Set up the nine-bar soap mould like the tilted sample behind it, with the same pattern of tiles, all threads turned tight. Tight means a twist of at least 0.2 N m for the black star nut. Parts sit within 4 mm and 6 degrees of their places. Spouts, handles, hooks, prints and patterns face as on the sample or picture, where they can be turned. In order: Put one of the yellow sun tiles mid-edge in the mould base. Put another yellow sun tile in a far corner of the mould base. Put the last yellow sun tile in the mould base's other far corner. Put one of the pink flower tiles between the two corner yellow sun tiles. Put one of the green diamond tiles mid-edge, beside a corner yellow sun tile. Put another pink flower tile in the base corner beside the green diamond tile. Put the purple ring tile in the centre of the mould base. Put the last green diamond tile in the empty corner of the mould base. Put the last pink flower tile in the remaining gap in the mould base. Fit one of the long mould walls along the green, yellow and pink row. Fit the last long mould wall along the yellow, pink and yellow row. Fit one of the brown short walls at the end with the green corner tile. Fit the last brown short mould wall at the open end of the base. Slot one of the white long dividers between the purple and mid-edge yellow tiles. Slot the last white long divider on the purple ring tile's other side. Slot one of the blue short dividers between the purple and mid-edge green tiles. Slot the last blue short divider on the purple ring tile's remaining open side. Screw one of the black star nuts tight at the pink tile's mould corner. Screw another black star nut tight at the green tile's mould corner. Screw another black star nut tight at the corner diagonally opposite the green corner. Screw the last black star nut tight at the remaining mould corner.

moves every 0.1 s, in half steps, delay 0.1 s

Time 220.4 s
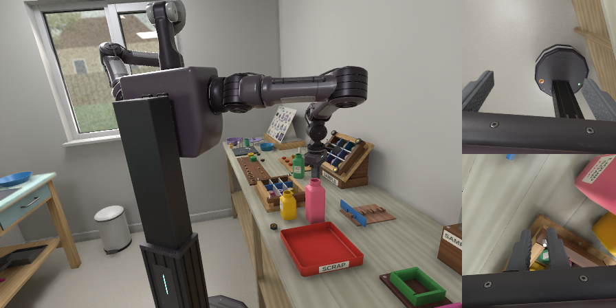C517 R581610474500600500425500433018e574511409 L433539569500600500591500459110e370459527

R582502407498568499500
R577506413499558497500
R567512424501546498500
R546516447500530500500
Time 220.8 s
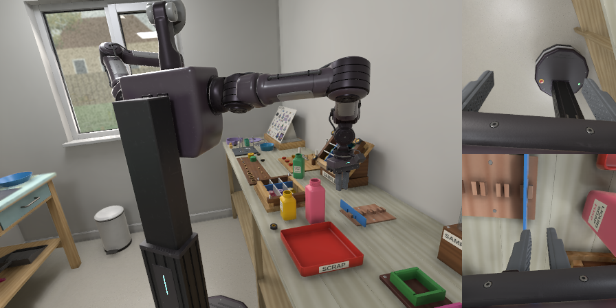C517 R599611455500600500403500476018e569506398 L433539569500600500591500459110e370459527

R525518468500514500500
R509512487498506499500
hold
hold
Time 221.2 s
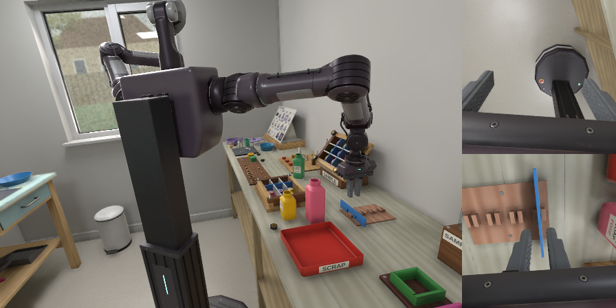C517 R605615449500600499401500487018e569505397 L433539569500600500591500459110e370459528

hold
hold
R498498499
R498508499
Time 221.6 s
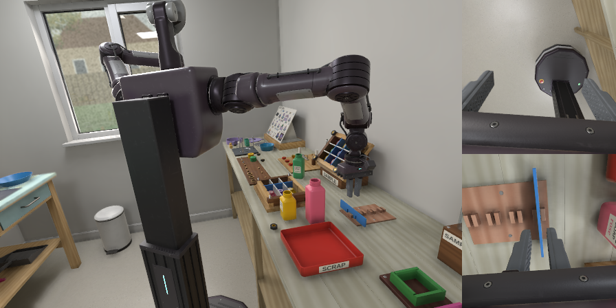C517 R604615449500600499401500487018e569506397 L433539569500600500591500459110e370459527

R496528498503500499500
R497550496
R497564496
R498562499
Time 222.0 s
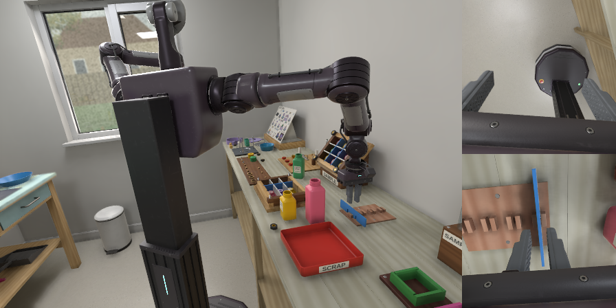C517 R605623448500600500401500487018e570507399 L433539569500600500591500459110e370459527

R498548499
R498526499
R496508498
hold
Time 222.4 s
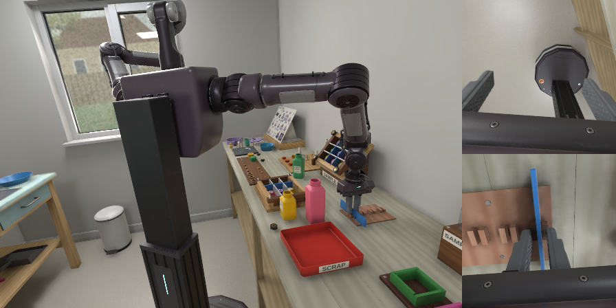C517 R605632449500600500401500487018e573510404 L433539569500600500591500459110e370459527

hold
hold
hold
hold
hold
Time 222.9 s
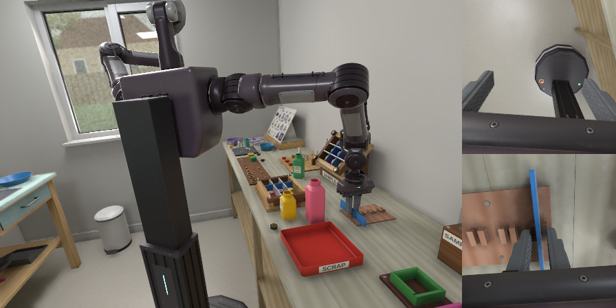C517 R604632448500600500401500487018e573510404 L433539569500600500591500459110e370459527

hold
R497498501500500500481
hold
hold
hold
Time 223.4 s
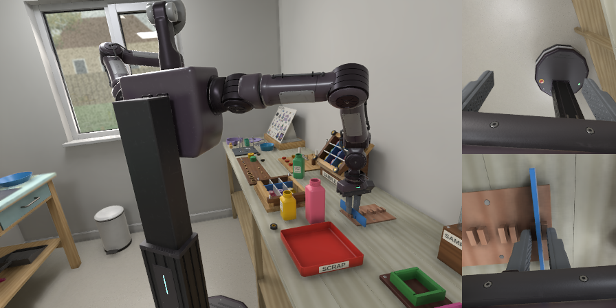C517 R604632449500600500401500486018e573510404 L433539569500600500591500459110e370459527

hold
hold
hold
hold
R496476498
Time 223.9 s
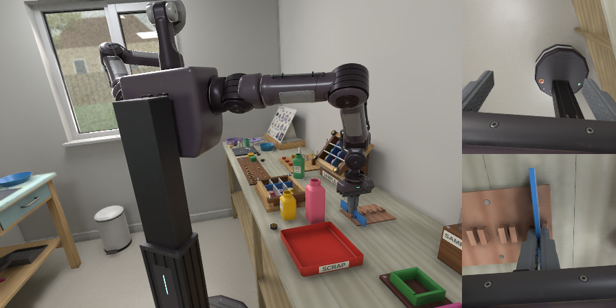C517 R604632449500600500401500486003e573510404 L433539569500600500591500459110e370459527

R496454500500498500500
R485428508500492500500
R471412523500484500500
R447420543500470500500e489494477
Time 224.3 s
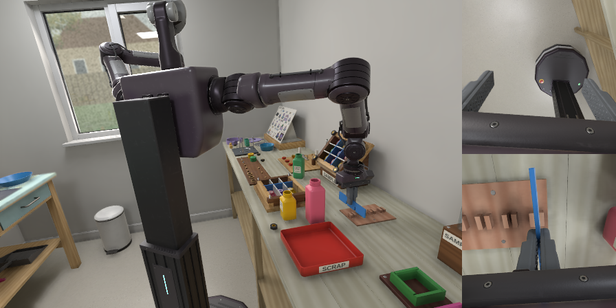C517 R603620450500600500402500482003e570507400 L433539569500600500591500459110e370459527

R428440560500452500500
R416462570500438500500
R413482571499430502500
R416492570499428502500
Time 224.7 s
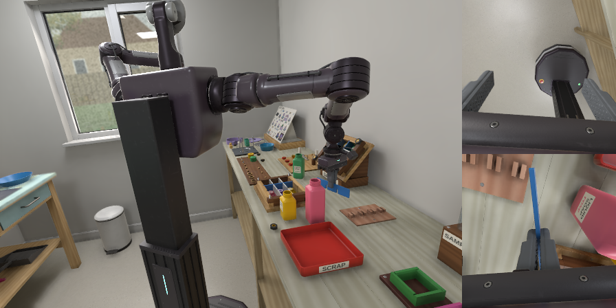C517 R587609463500600501416501446003e569506398 L432539569500600500591500459110e370459528

R420496567500426500500
R419500564500426500500
R417500564500428500500
R414502569502428501500
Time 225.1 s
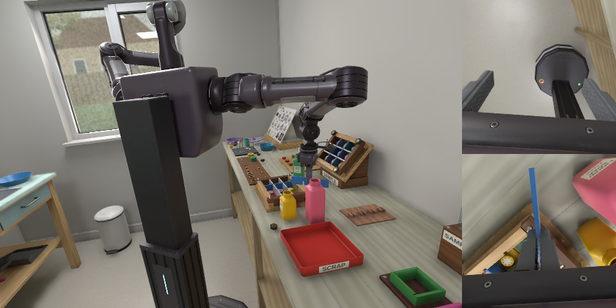C517 R570609478500600500458500409003e574511408 L433539569500600500591500459110e370459527

R412506573502430501500
R420518567500442500500e513532600
R428528558500454500500
R454530538500472500500
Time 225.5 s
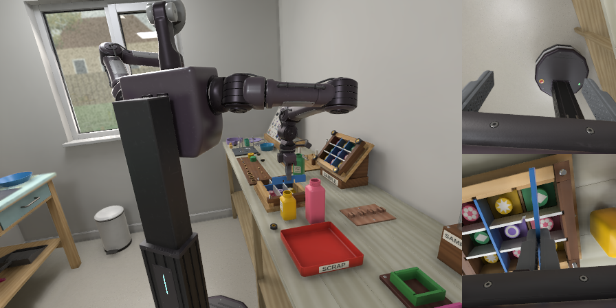C517 R552612494500600500505500400003e578518427 L433539569500600500591500459110e370459527

R477530515502488501500
R492518503
hold
hold
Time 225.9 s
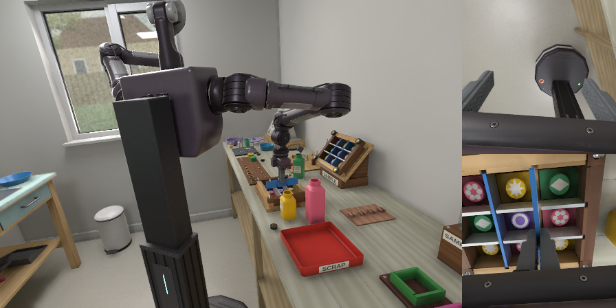C517 R547617497499600500514501401003e578522435 L432539569500600500591500459110e370459527

hold
R500500500498500499500
R498502499
R499504497
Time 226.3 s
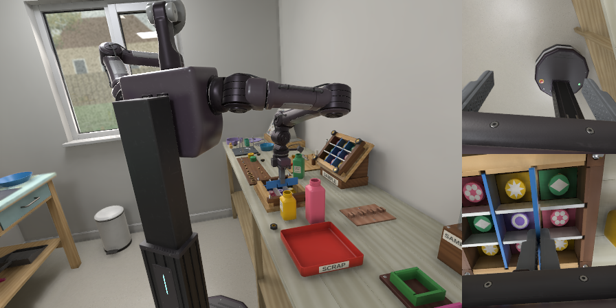C517 R547617497500600500514500401003e578522435 L433539569500600500591500459110e370459527

R500506496
R499508497
R499508497
R498508499
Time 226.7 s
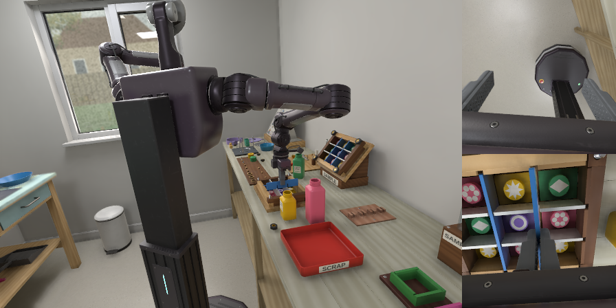C517 R547619497500600500514500401003e578523436 L432539569500600500591500459110e370459527

R498510499
R498510499
R498508499
R498508499
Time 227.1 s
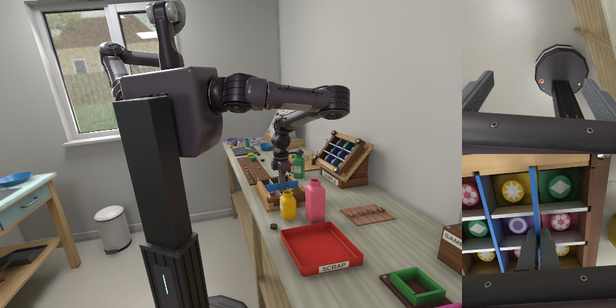C517 R547621497500600500514500401003e578524436 L432540569500600500591500459110e370459527

R499508497
R499510497
R499510497
R498508499
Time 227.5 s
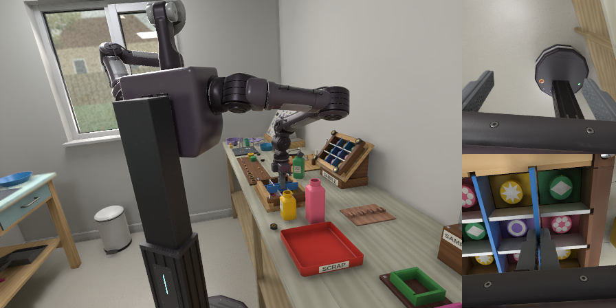C517 R547624497500600500514500401003e578524436 L432539569500600500591500459110e370459527

R498508499
R498510499
R499510497
R499508497
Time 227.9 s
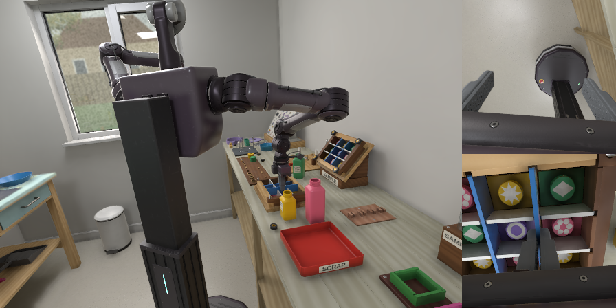C517 R547626497500600500514500401003e577525437 L432539569500600500591500459110e370459527

R499508497
R498510499
R498510499
R498508499
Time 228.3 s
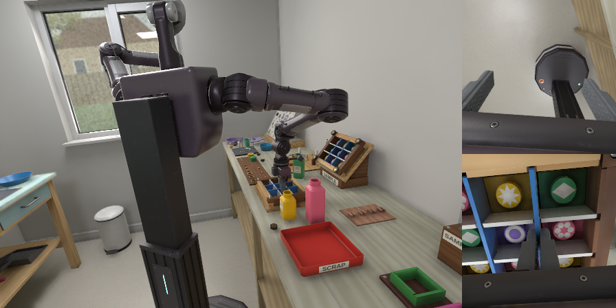C517 R547628497500600500514500401003e577526437 L432539569500600500591500459110e370459527

hold
hold
R499500497500500500516
hold
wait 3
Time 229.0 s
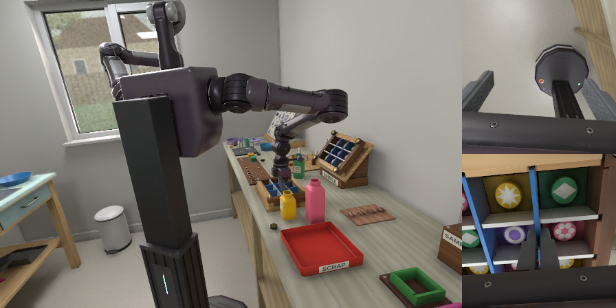C517 R547629497500600500514500401003e577527438 L432540569500600500591500459110e370459527

R498498499
hold
hold
hold
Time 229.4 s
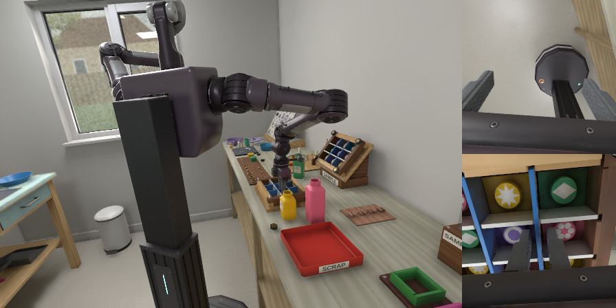C517 R547629497500600500514500401019e577527438 L433539569500600500591500459110e370459527

hold
hold
R499476497
R499450497500500500522
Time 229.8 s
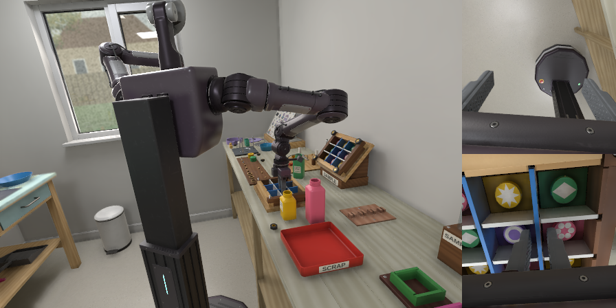C517 R547629497500600500514500401019e577527438 L432539569500600500591500459110e370459527

R498420499
R498396499
R498386499e507456490
R498392499e506448501
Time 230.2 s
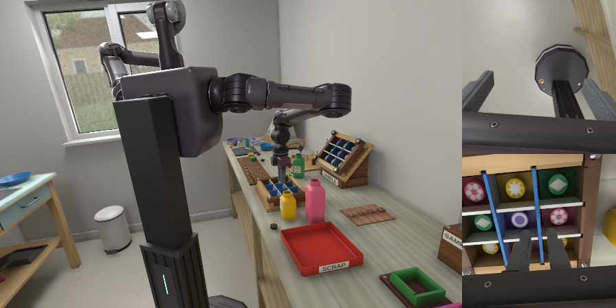C517 R547613497500600500514500401019e578521434 L433539569500600500591500459110e370459527

R498418499e504456504
R499448497e502472505
R499474497
hold
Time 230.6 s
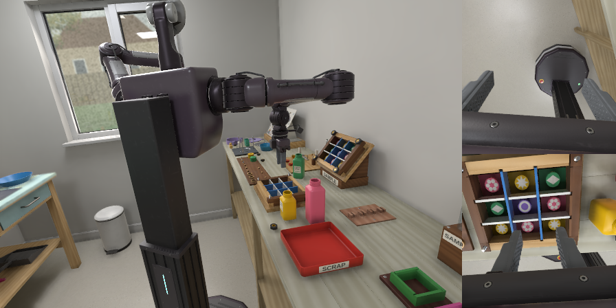C517 R547595497500600500514500401041e579512433 L432539569500600500591500459110e370459527

R499498497
hold
hold
B505503501
B512507503
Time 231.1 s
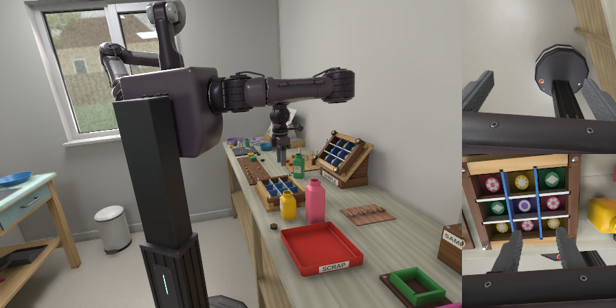C517 R547594497500600500514500401041e579511433 L433539569500600500591500459110e370459527

B521512506
B529516508
B536520510
B541523511
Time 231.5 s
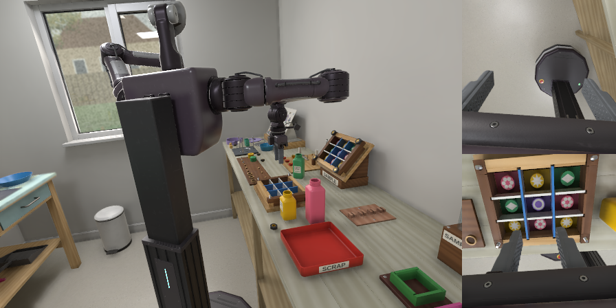C517 R546594507500600500516500401041e578512445 L430539578500600500592500460110e368459536

B544526512
B546527513
B545526513
B544525512
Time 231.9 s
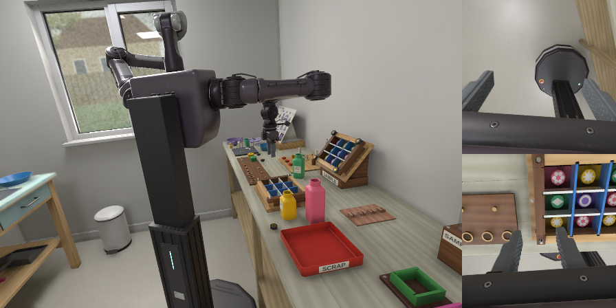C517 R541594534500600499519500402041e576512472 L422540600500600500593500464110e362459555

B540523511
B536520510
B530517508
B522513506
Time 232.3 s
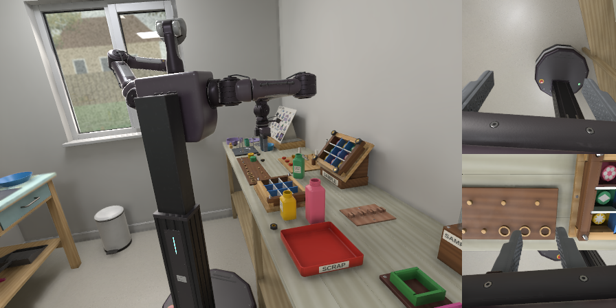C517 R535594558500600499523499403041e573511497 L414540620500600500594500467110e356459572

B513508504
B506503502
B505502501
B511505503
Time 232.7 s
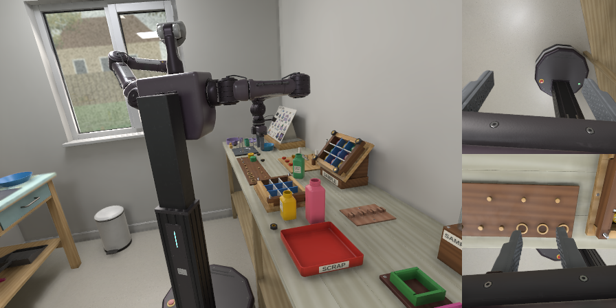C517 R532594567500600499524499403041e571511506 L411540627500600500595500468110e353459579

B520509505
B528512507
B535515509
R495500506 B541518511
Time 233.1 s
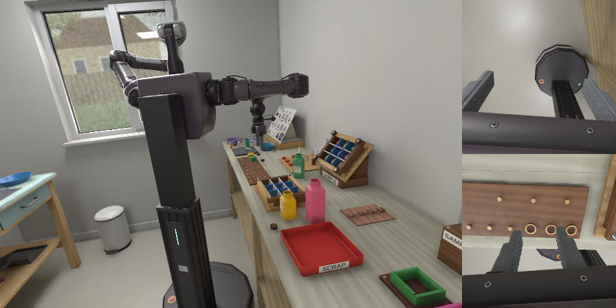C517 R532594575500600500525500403041e570512517 L410539633500600500595500469110e352459586

B544520511
B545521511
B546521512
B545520512
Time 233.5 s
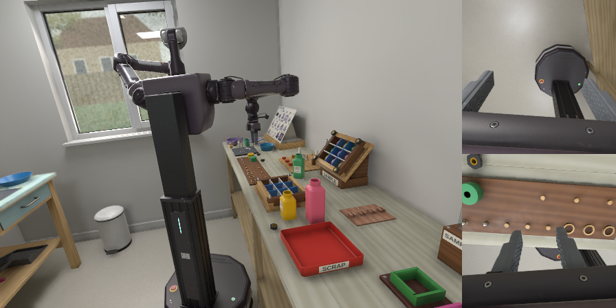C517 R527594600500600499529499404041e567512542 L402540655500600500596500473110e347459604

B542519511
B539517510
B534515509
B527512507
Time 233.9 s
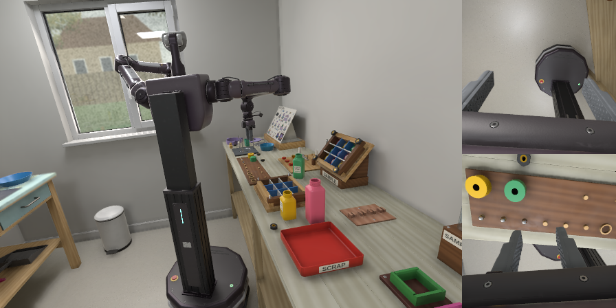C517 R521594624500600499532499405041e564512566 L395540674500600500597500476110e341459621

B519509505
B512505503
B505502502
B505502502
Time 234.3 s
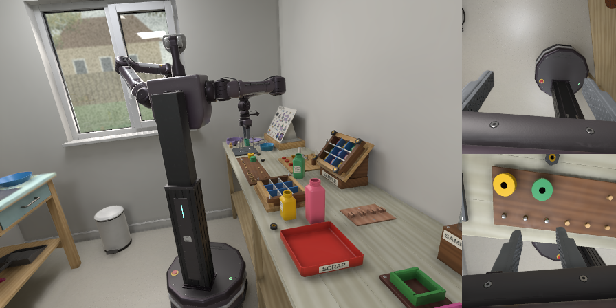C517 R517594636500600499533499406041e562511578 L391540683500600500598500478110e338459629

B512504503
B522507505
B530509507
B536511509
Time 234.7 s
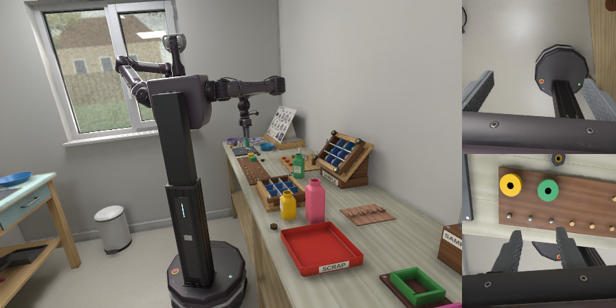C517 R517593640500600500534500406041e561512586 L390538686500600501598500479110e337459634

B541513510
B544515511
B546515511
B546515511
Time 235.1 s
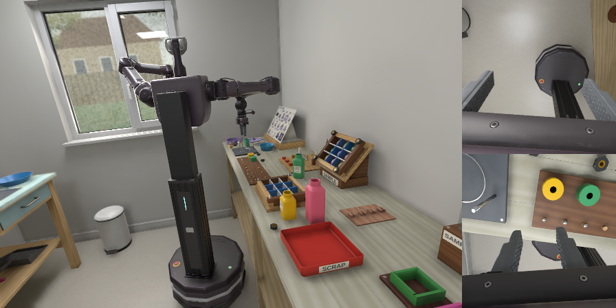C517 R513594663500600499537499407041e558512608 L384540706500600500598500482110e334459650

B545515511
B543515511
B540513510
B535511509
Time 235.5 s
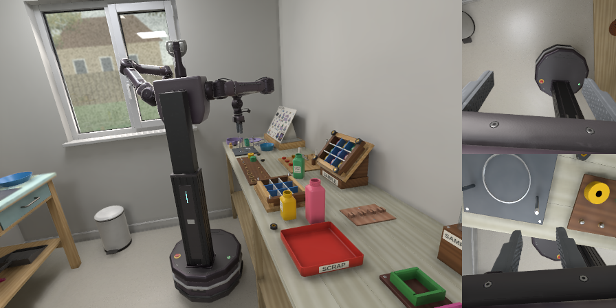C517 R507594686500600500540500408041e555512633 L377540724500600500599500485110e328459667

B529509507
B522507506
B514505504
hold
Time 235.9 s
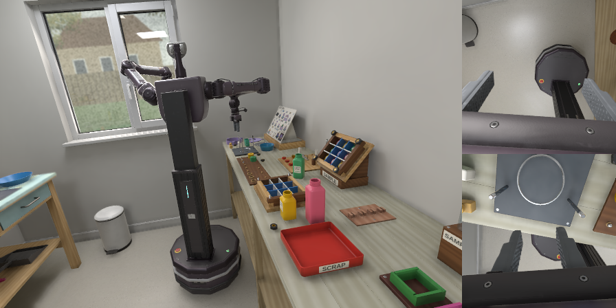C517 R502594702500600499542499409041e552511649 L372540737500600500599500487110e324459678

hold
hold
hold
hold
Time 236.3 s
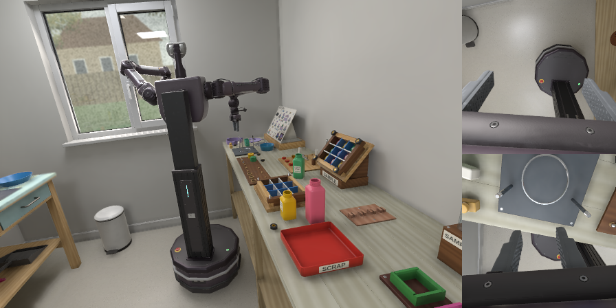C517 R502593703500600500543500410041e551511651 L371539737500600500599500488110e323459679

hold
hold
hold
hold
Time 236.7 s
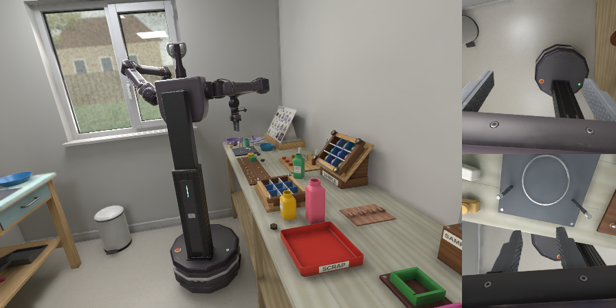C517 R502594703500600499543499410041e551512651 L371540739500600500599500488110e324459680

hold
R496504518500490500500
R494510544500474500500e486490547
R489512571500454500500e475474568 Le504498504
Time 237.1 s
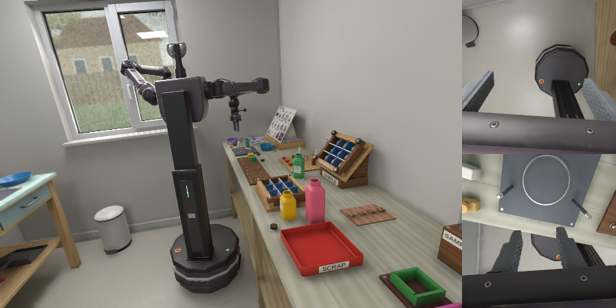C517 R502594704500600500545500411041e551512653 L371539738500600500599500488110e324459680

R487506589502438501500e462462580
R487500594502428501500e454454582
R488498590503422499500e450466578
R489504589503420499500e448482572
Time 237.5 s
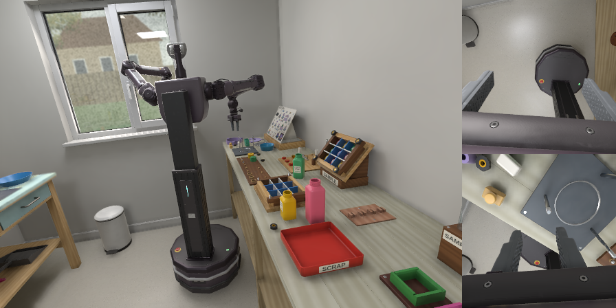C517 R499596723500600499579500438041e544504669 L371540738500600500599500488110e324459680

R489518589502422501500
R488542590502428501500
R488568586502438501500
R491590563500458500500
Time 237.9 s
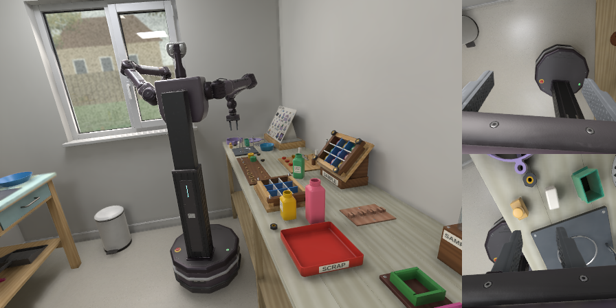C517 R497601743500600500600500492041e532503684 L371539738500600500599500488110e324459679

R496596536500476500500
R498578513502490501500
R498554499
R501526494503500499500
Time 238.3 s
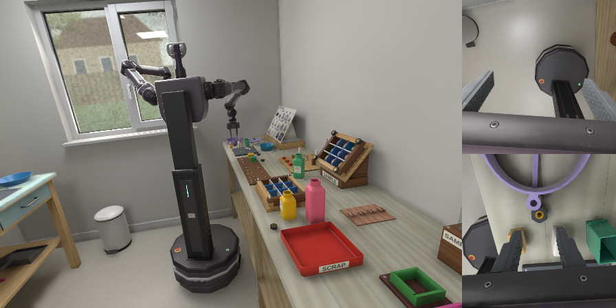C517 R496619754500600499599500514041e520512693 L371540739500600500599500488110e324459679

R501508494
hold
hold
R501514503
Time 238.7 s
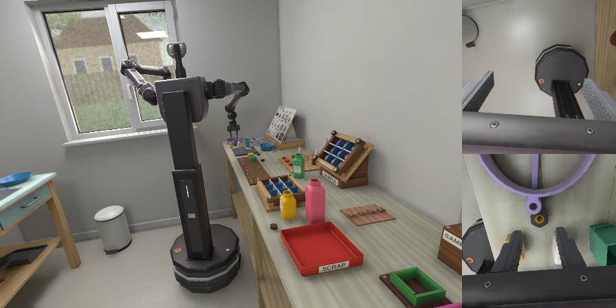C517 R496623753500600500599500514041e520515694 L371539738500600500599500488110e324459679

R502532505
R501546503499500502500
R501552498
R499544497
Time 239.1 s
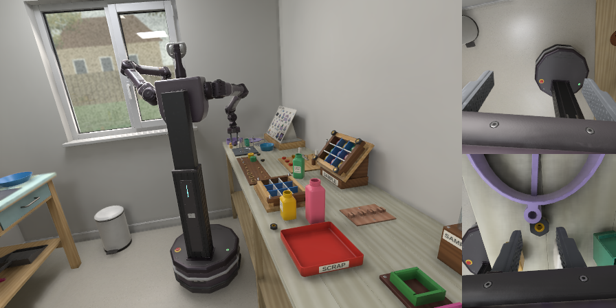C517 R496629755500600500599500514041e517519695 L371540738500600500599500488110e324459679

R501530498
R499514497
R500502496
hold
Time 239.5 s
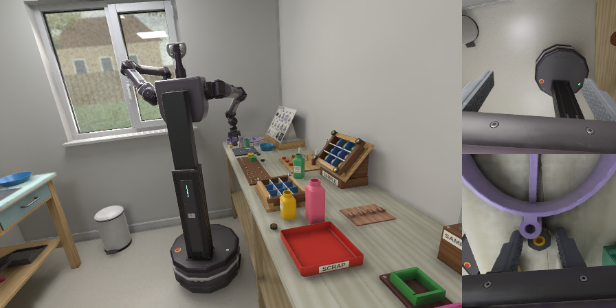C517 R496637755499600500599501514041e514524696 L371540738500600500599500488110e324459679

hold
hold
hold
R502498496
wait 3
R500498496500500500476
hold
hold
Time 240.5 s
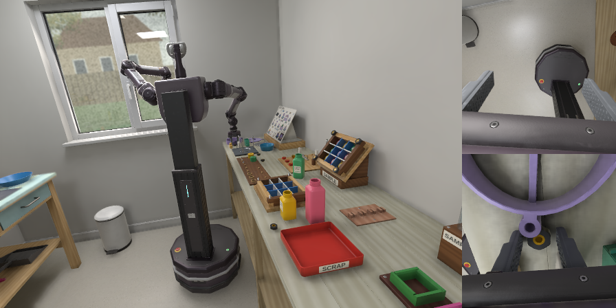C517 R496637754499600500599501514041e514523696 L371540738500600500599500488110e324459679

R501498498
hold
hold
hold
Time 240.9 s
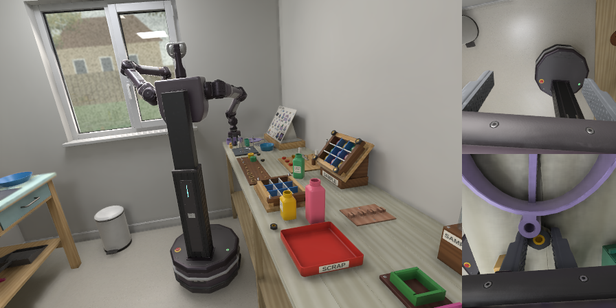C517 R496637755499600500599501514028e514523696 L371540738500600500599500488110e324459679

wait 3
R499476497
R499450497
R502420496
R504396493
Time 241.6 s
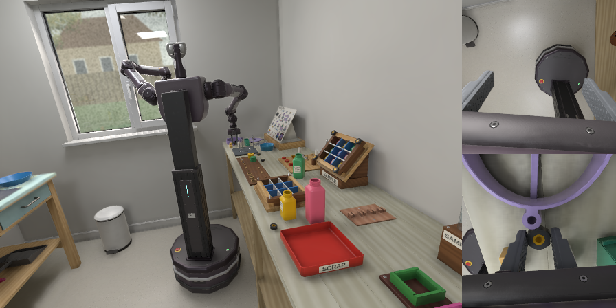C517 R496630755499600500599501514028e516520695 L371540738500600500599500488110e324459679

R504382487
R511380474
R521388454
R530402430
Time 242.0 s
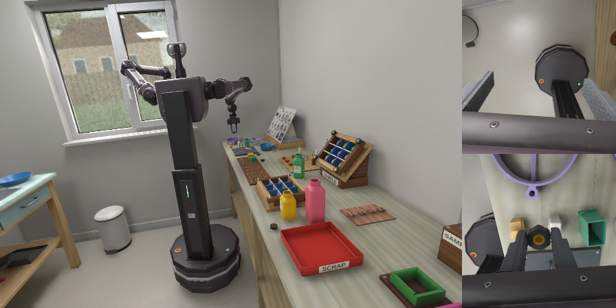C517 R498604751499600500599500514028e526507690 L371540738500600500599500488110e324459679

R539430408
R547456392e565478414
R553480385
R552496383
